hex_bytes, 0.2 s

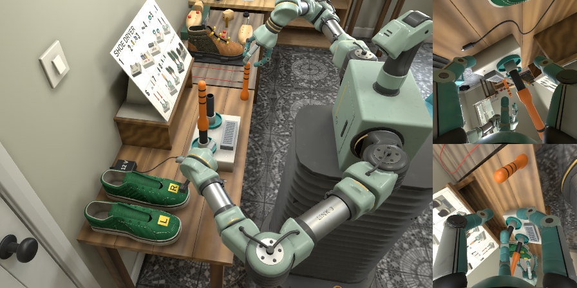R 133 708 1109, -46 89 3, 38 23 -90, 47, tips 0 -32 146, 27 16 147, -27 15 147. L -43 812 688, -1 71 71, -100 -5 3, 111, tips 0 64 147, 55 -32 147, -55 -32 147. Base. Camera 951, 1 73 68, 100 -1 0

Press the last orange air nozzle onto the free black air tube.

9E57018CB8237EC83FAAA800800800800800800800800800800800800800800800379800800800800800800800800800800800800
